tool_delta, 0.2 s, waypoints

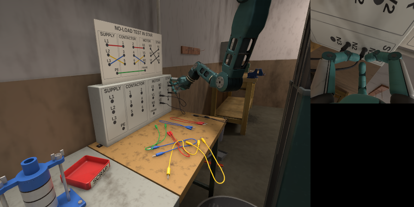R 117 164 1053, -64 24 73, 6 -93 36, 15, tips 0 -16 136, 13 8 135, -14 8 135. Base. Camera 381, -1 27 96, 100 4 0

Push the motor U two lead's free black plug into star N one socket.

R496495490501500500514t500492500i506503501m495503501 B500500500
